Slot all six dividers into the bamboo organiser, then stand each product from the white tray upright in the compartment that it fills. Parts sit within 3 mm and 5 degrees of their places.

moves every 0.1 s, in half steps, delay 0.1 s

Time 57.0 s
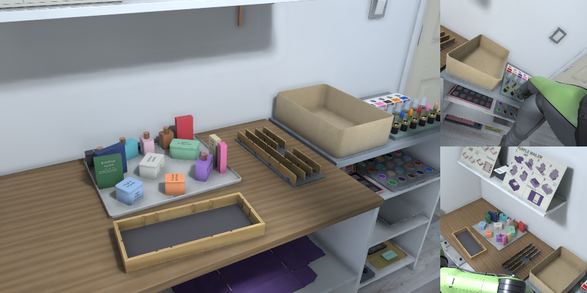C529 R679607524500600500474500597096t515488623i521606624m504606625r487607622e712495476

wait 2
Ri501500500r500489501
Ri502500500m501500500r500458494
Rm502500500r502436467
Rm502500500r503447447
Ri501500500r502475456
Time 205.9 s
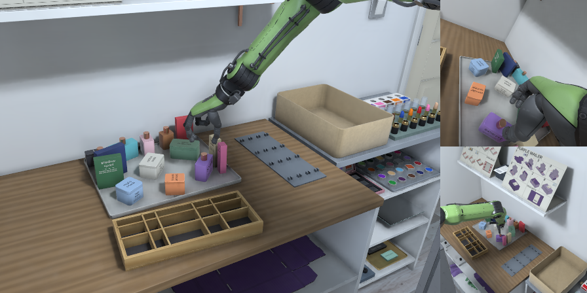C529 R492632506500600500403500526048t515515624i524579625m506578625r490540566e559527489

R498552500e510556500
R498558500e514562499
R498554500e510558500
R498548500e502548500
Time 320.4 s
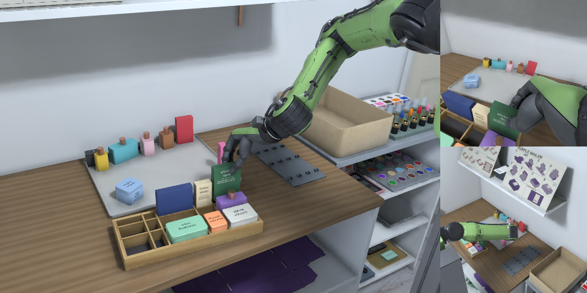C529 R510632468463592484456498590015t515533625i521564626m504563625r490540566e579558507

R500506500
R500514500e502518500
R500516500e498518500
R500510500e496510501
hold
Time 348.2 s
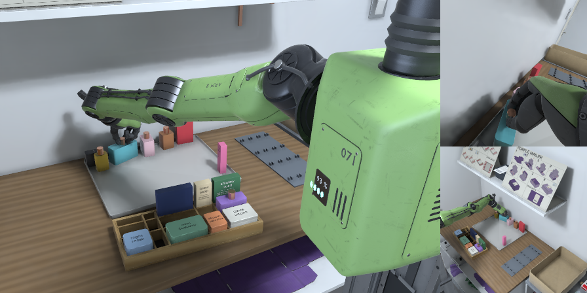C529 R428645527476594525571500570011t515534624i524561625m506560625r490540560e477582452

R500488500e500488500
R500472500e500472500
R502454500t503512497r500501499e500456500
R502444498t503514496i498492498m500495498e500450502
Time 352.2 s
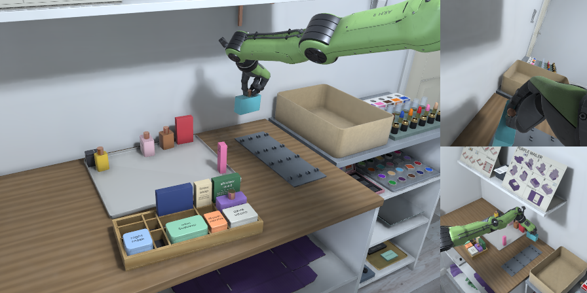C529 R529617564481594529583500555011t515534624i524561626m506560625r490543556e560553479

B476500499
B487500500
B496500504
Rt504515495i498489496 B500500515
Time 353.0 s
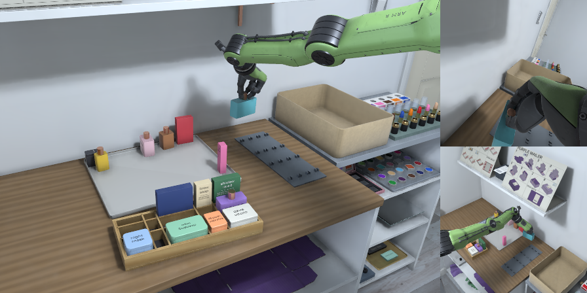C529 R519617554478594526577500563011t515534625i524560626m506559625r490543556e563553475

R497498496 B500500572
B500500574
B500500573
R502496500 B500500568
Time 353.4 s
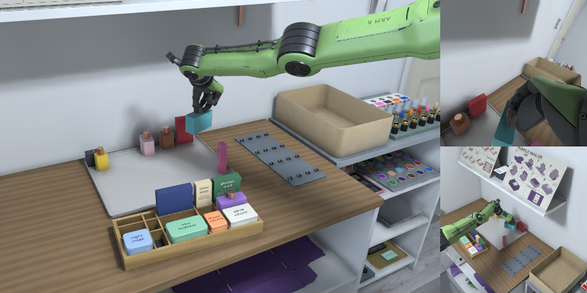C529 R484617523473594521562500578011t516534625i524560626m506559625r490543556e545553457

B500500560
B500500549
R502498502 B500500536
R503498504 B500500521
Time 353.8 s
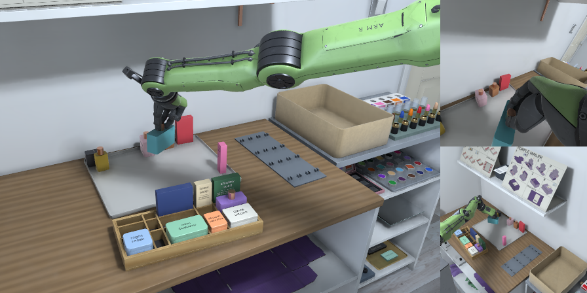C529 R462617495470594517548500588011t516534625i524560626m506559625r490543556e532553438

hold
R503498506
hold
hold
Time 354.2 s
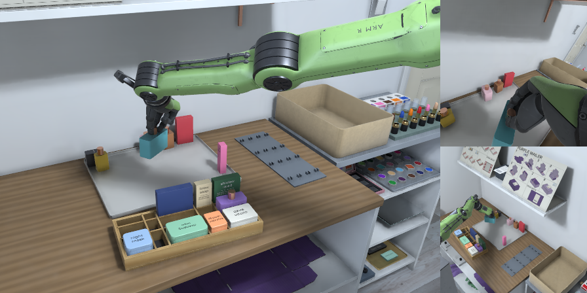C529 R460617491470594516546500589011t516534625i524560626m506559625r490543556e530553434

hold
hold
R502490500e500492500
R502476500e500478500
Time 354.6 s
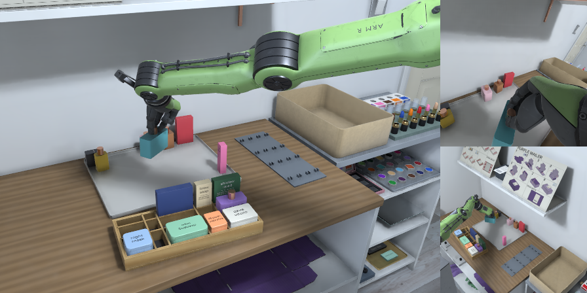C529 R460617491470594516546500589011t516534625i524560626m506559625r490543556e530553434

R502458500e500462500
R502448498e500454502
R502442498e500450502
R502444500e500452502
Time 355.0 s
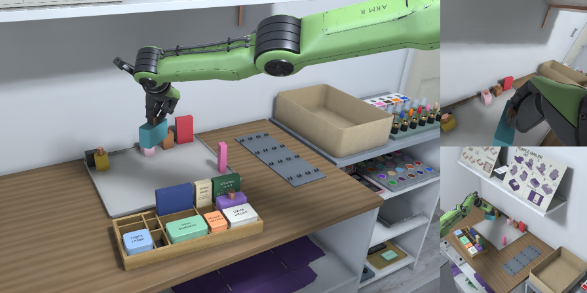C529 R460608491470594516546500589011t516534625i524560626m506559625r490543556e530546434

R502452500e500454500
R502466500e500462498
hold
hold
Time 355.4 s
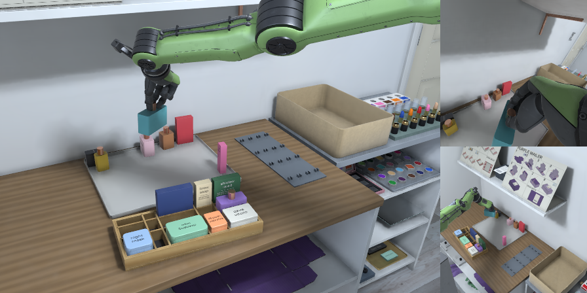C529 R460599492470594516546500589011t516534625i524560626m506559625r490543556e530536434

hold
hold
hold
R507502482498508500500
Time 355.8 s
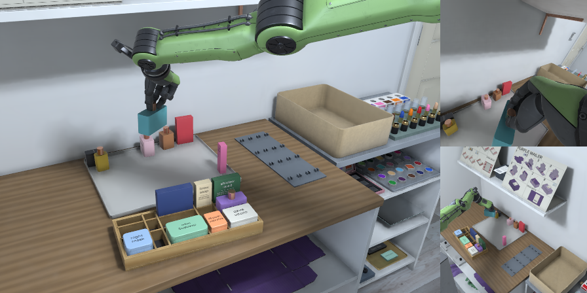C529 R460600492470594516546500589011t516534625i524560626m506559625r490543556e530536434

R513512465498518500500
R525524438496532499500
R533532420496542499500
R538534405498548498500
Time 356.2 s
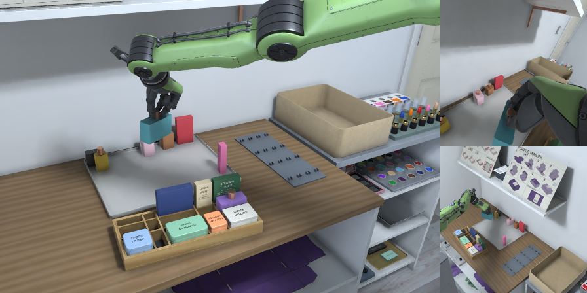C529 R464604483473595519561502579011t516534625i524560626m506559625r490543556e530538431

R544536400500550498500
R545534395500548498500
R543534396502544498500
R538532401503536495500t502515495m500494497
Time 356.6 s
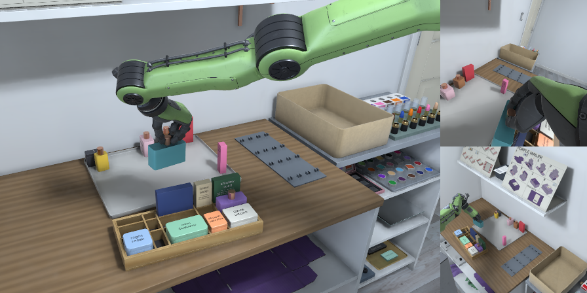C529 R473611462482595527584501554011t516534625i524560626m506559625r490543556e529544422

R535528408503528495500
R525520430504520497500
R517514454502512498500
R510506478
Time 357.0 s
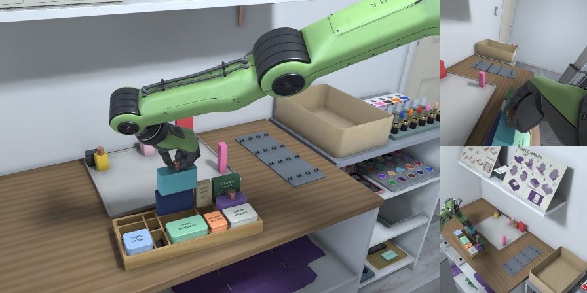C529 R480617445490594532593498537011t515534625i524560626m506559625r490543556e528547413

hold
R500498500500500500500
hold
hold
R500508500e500510500
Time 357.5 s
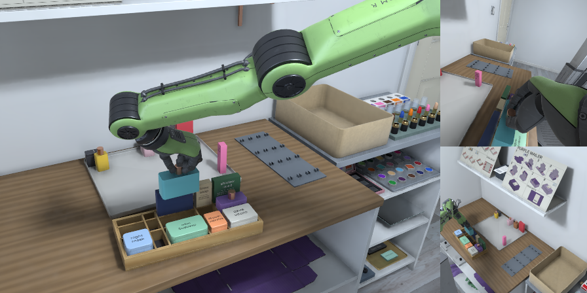C529 R480618444491594532593497536011t515534625i524560626m506559625r490543556e528548411

R500524500e500526500
R500540500e500540500
R500550500e500546498
R500554498e500548498
